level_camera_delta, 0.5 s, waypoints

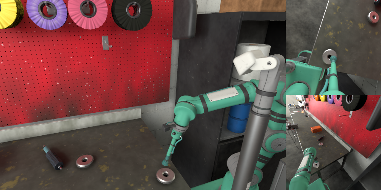R 102 626 678, -24 97 3, -69 -20 69, 40. Camera 703, 0 38 93, 100 0 0

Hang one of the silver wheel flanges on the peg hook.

R526535511496505474500
